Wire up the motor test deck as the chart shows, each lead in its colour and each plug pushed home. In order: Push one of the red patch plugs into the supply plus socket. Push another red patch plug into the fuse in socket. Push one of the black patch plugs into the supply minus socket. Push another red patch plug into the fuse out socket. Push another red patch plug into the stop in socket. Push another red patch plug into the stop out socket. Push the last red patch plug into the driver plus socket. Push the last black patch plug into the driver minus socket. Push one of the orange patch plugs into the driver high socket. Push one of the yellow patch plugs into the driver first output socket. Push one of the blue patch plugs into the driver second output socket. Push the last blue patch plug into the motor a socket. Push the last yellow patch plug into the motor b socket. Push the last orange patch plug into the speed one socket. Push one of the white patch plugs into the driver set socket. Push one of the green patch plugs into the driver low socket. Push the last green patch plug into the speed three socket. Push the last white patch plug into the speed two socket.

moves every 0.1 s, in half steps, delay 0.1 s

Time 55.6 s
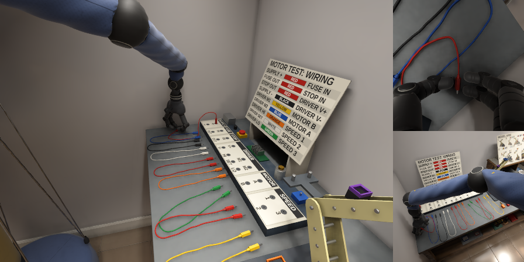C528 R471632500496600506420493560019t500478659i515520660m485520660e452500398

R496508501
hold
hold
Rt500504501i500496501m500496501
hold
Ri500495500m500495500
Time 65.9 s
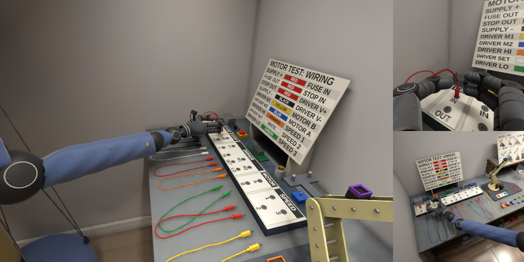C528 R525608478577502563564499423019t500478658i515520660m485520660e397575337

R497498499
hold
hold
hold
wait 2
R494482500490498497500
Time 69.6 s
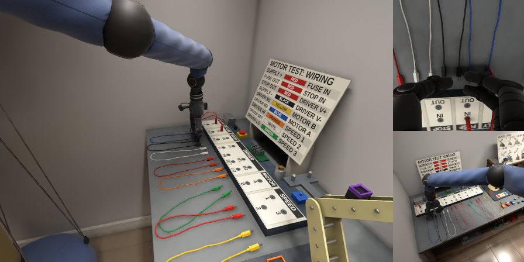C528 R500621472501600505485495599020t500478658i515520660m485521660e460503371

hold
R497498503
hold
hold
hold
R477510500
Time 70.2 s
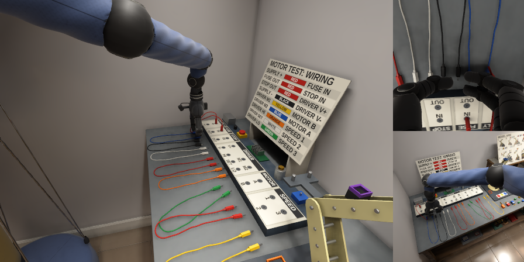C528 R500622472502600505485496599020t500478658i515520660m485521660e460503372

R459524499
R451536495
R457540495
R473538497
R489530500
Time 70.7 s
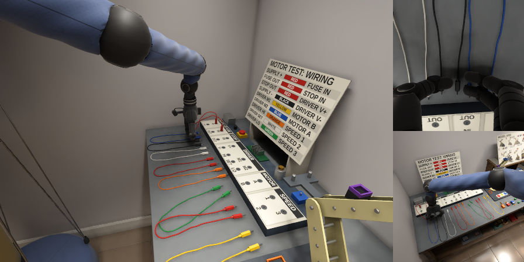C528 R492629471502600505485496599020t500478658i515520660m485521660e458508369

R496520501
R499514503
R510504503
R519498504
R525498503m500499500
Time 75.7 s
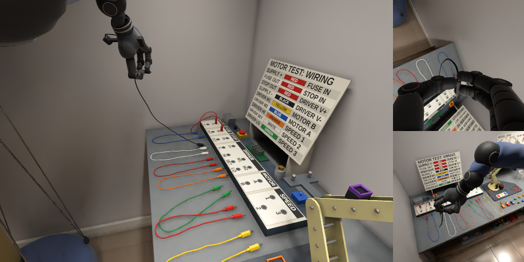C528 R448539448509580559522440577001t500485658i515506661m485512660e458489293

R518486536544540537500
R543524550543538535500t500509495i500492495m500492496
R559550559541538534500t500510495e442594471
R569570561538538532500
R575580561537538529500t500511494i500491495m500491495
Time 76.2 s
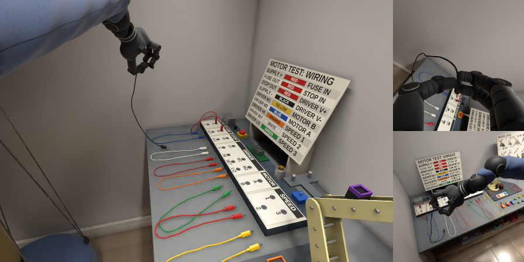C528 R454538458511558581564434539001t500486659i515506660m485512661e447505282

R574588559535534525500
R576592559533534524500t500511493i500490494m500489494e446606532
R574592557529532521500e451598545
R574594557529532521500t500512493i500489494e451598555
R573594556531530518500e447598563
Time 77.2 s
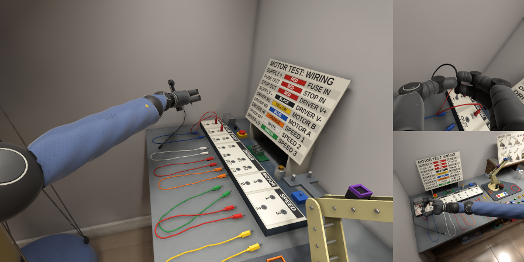C528 R492581487538524589589465471000t500486659i515505661m485512661e422554309

R560594545536536516500t500516490i500487492m500485492e439568626
R554584541535536514500e440558633
R545576532530532510500t500517489i500487492e442548627
R532566526517522506500t500517488i500486491m500484491e459530606
R519552516507512502500e481512572
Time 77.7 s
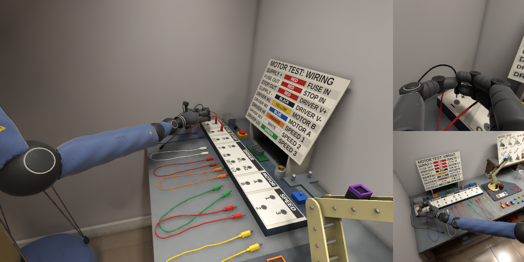C528 R511606500562504579579494439000t500486659i515504660m485511661e407570340

R507528508
Ri500487492m500485491
Rt500516490i500489493m500486492
R497498503t500513492i500490495m500488494
R500498506
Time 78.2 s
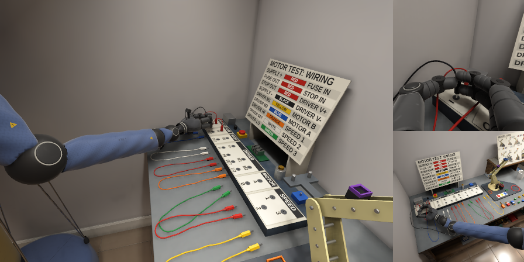C528 R514614501566502576576497435000t500486659i515503660m485511661e404571348

R507502512i500490494
R509506518
R507508512
R501508504
R498508501
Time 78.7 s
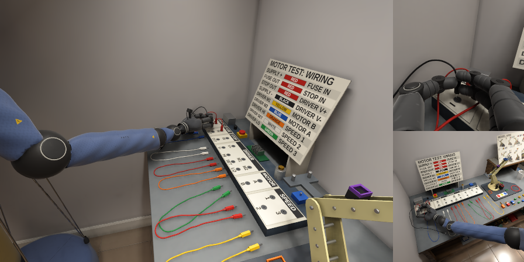C528 R515615504566502575575497434000t500486660i515503661m485511662e405571353

R496506501
Rt500514491i500489493m500487493
R498504501t500516490i500488492m500486492
Rt500517489i500487491m500485491
Rt500518487i500486490m500484490
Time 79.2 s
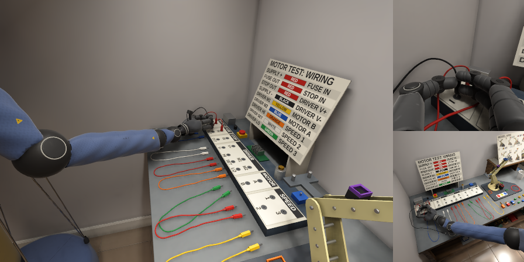C528 R516617504566503575575496434000t500486660i515504661m485511662e404571354

R498500501
R498506501
R498512501
R496516501
R496516501
R498522501
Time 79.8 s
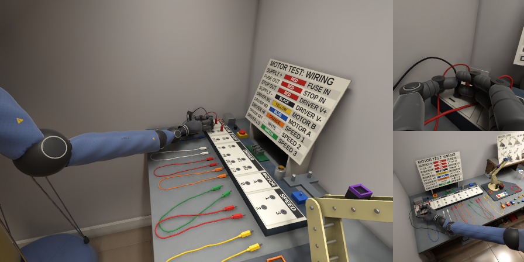C528 R516618504566502575575497434000t500486660i515503661m485511661e404571355

R498526501
R496530501
R496534501499500503500
hold
hold
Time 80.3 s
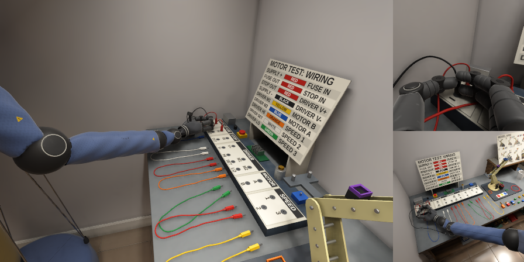C528 R516619504566501575575497434000t500486660i515503660m485511661e404571357

R496516501
R497500503t500518488i500486492e507498491
R499498503t500513491i500493494m500489493e506498493
R499496503t500502497i500505498m500499497
R496490501503500501500t500494500i500512500m500506499
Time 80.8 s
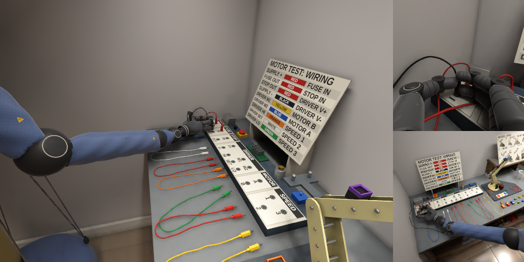C528 R516619504566503575575497434000t500486660i515503660m485511661e405571355

R496486500506502504500t500493500i500513500m500507499
R496486500t500492501i500512500m500507500
Rt500497500i500506500
Ri500502500m500502500
R497498499t500507499i500496500m500496500
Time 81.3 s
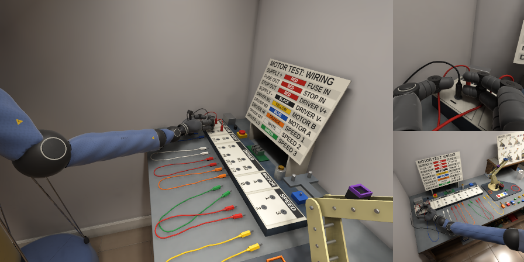C528 R516617504566503575575500434017t500479659i515519660m485519660e404572354

Rt500507500
Ri500495500m500495500
Rt500503500i500496500m500495500
Rt500503500i500496500m500495500
Rt500503500i500495500m500495500
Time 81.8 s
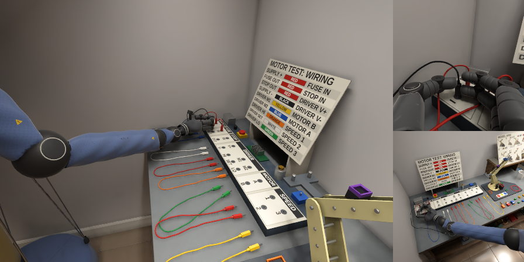C528 R516617504566503575575500434006t500486659i515514660m485514660e403572354

Rt500499500m500501500
Ri500495500
Ri500495500m500501499
hold
Ri500495501
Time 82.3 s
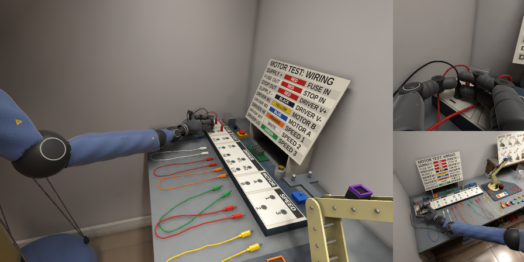C528 R516617504566503575575500434003t500485659i515508660m485514660e403572354

Rt500504498i500499499m500498499
Rt500510495i500494496m500492497
Rt500516491i500490493m500488494
Rt500517489i500488492m500486492
R498498501m500485492
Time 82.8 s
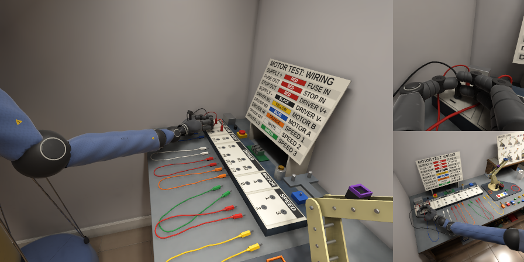C528 R516617504566503575575500434000t500487659i515504659m485513660e403572354

R498504501t500517488i500489493
R496510501
R496518501
R496524501
R496528501
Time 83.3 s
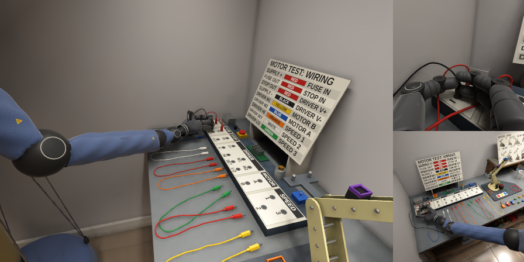C528 R516617504566502575575500434000t500488659i515503658m485513660e403571355

R496526501
hold
R496526500
hold
hold
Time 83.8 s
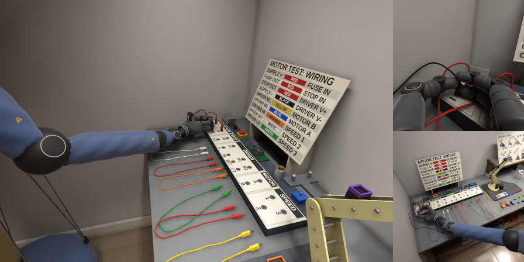C528 R516619504566502575575500434000t500488659i515502658m485513660e403571357

R496514500
R496502500500500500500t500516489i500490494m500485493
R496500500t500511492i500496497m500490495
R496498500t500500497i500508500m500499498
R496496501t500492500i500515501m500505500
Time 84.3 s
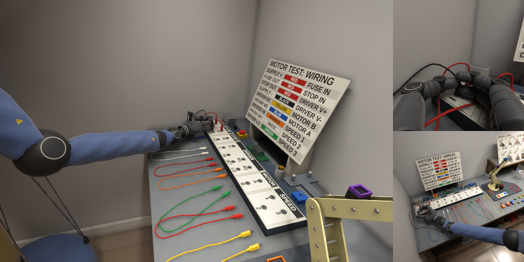C528 R516619504566502575575500434000t500488659i515503659m485513660e403572356

R496494500t500490501i500516502m500506501
R489484494t500490501i500512502m500507501e504496488
R484474487t500497500i500505501m500504501e504498473
R477464479t500499499i500502500
R473458474
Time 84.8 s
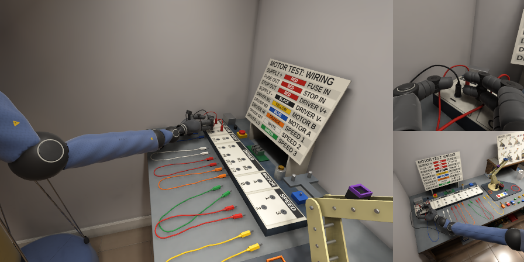C528 R514616502566502575575500434019t500478659i515519660m485520660e403572352

R472454472
R474456476
R482474486
R492488495
hold
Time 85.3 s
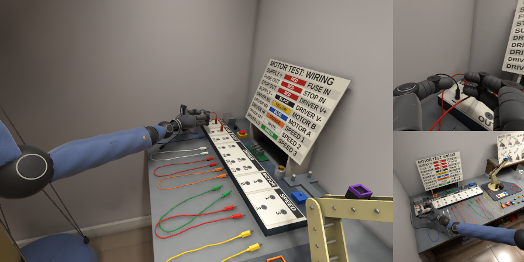C528 R508606496566502575575500434019t500479658i515520660m485520660e401573339

hold
hold
hold
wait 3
R499486496490500497500
R498474490480498493500
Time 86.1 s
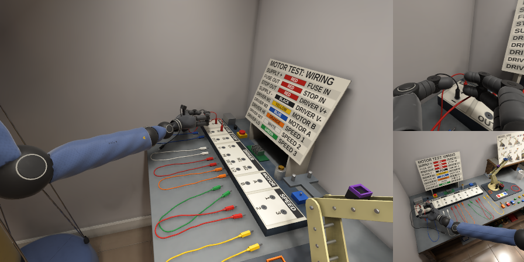C528 R509607496566502575575500434019t500479658i515520660m485520660e401573339

R502472482463496488500e550468451
R500478478451494485500e564456443
R503482469442490482500e571444438
R502488465440486483500e571440440
R503490458440482484500e574434441
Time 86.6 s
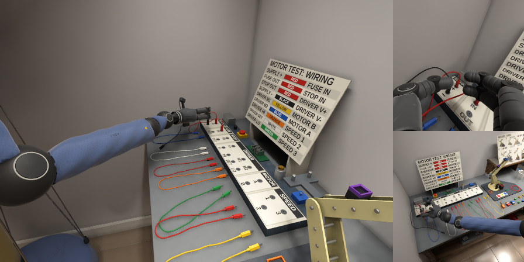C528 R509602492565517574575474440019t500479658i515520660m485520660e412565327

R502492454440480484500e573430444
R504492449440476484500
R504496449441472486500
R506500444442470488500
R506502442444468489500e564420471
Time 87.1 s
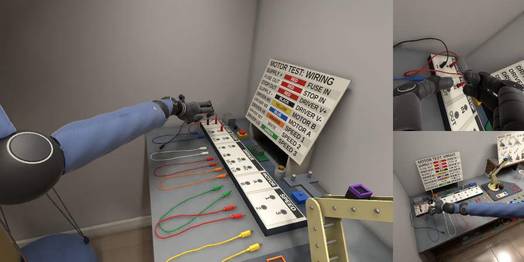C528 R510602479557547568575436481019t500479658i515520660m485520660e430548314

R505504440445466491500e562418478
R508506437446464493500e560420488
R507510440448460494500
R507510440449458496500
R505512440450456498500
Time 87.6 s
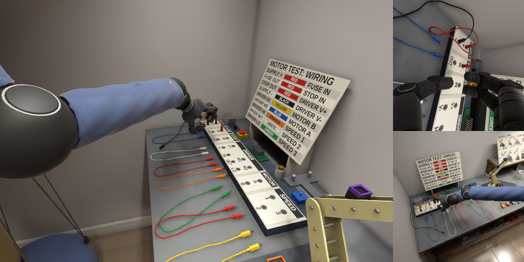C528 R512605463545570555564431535019t500478658i515520660m485520660e444529307

R506514442452454499500
R506514444456452502500
R505516447456452504500e546438540
R505516451457450506500
R504518455460448507500
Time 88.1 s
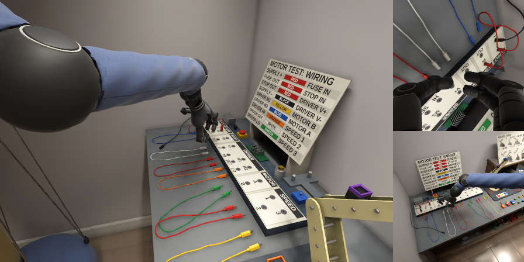C528 R514609448530586541540450577019t500479658i515520660m485520660e454513311

R502520461463446510500
R502520467464448512500
R501520474466448513500
R501520480471450513500
R499522485478462511500
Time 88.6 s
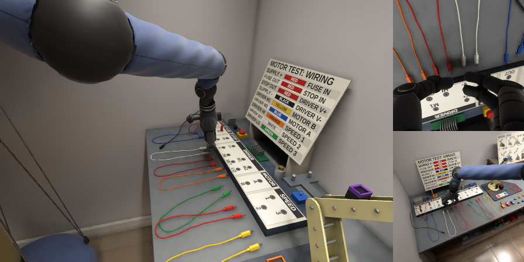C528 R515616437511597520498480598019t500479658i515520660m485520660e462503326

R497522493486474508500
R497512497493488505500
hold
R498498501498500501500
hold
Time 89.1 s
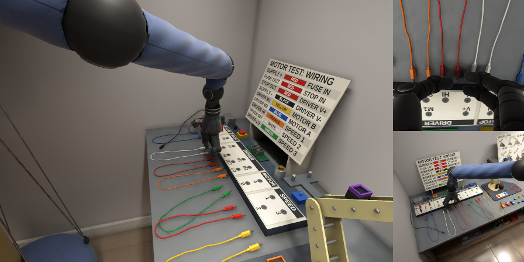C528 R515621433500600508474492596019t500479658i515520660m485520660e464501336

hold
R477510496
R458524491
R450538487500498500500e491520482
R458538491
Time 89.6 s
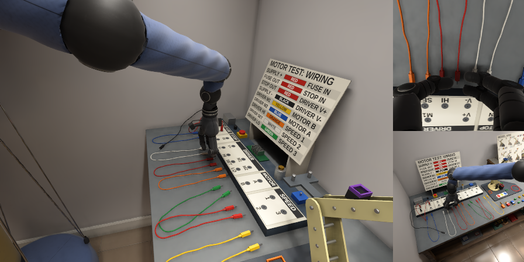C528 R511625432500600508474493596019t500479658i515520660m485520660e463503335

R473536496
R487530501
R499520503
R501514502
R510506503
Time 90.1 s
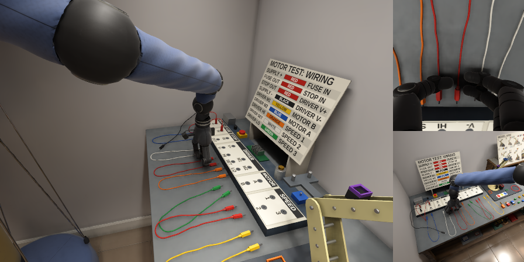C528 R506634431500600508473493596019t500479658i515520660m485520660e461507334

R517498506
R524498506
R524498506
R515500505
hold
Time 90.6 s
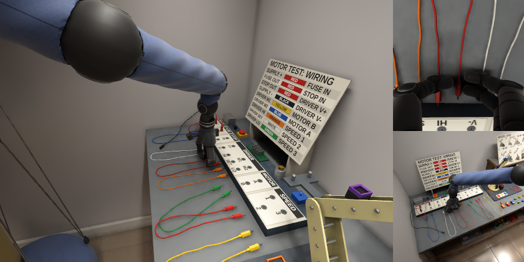C528 R510634432500600508473492596019t500479658i515520660m485520660e461507337

Rt500505501i500495500m500495500
R501502502
Ri500495500m500495500
Rt500504500i500495500m500495500
Rt500503500i500495500m500495500
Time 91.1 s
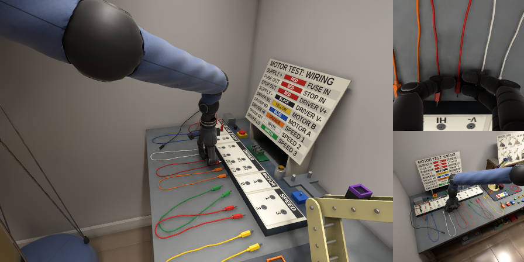C528 R511634433500600508473492596010t500483659i515516660m485516660e462507338

Rt500503500i500495500
Rt500504500i500495500m500495500
Rt500499500i500495500m500501501
Ri500494499m500501500
Rt500501499i500499499m500499500
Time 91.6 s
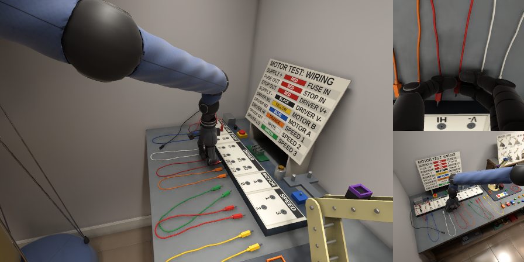C528 R511634433500600508473492596003t500485659i515510661m485512660e462507338

Rt500504498i500498498m500497499
Rt500505498
hold
hold
Rm500497499
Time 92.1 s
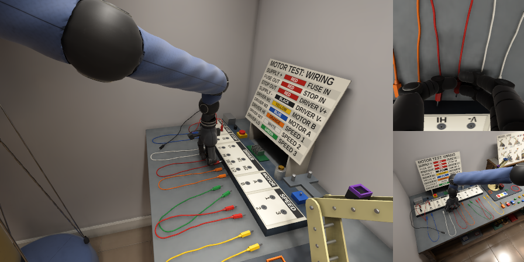C528 R511634433500600509473492596002t500486658i515509660m485512660e462507338

R498506501t500504498i500497498
R497510499t500505498m500496498
Ri500496498
Rt500506497m500495498
R496504501i500495498
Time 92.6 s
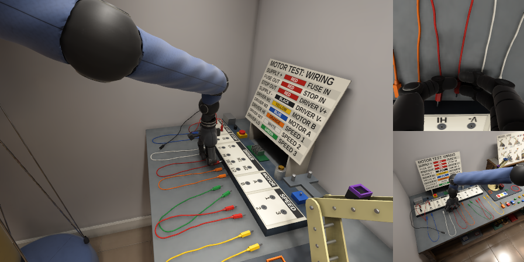C528 R511634432500600509473492596002t500486658i515509660m485512660e461507338

R496490501
R487466499
R471434498502500499500t500507496i500494497m500493497
R454414496514500497500
R441406493527500498500t500509495
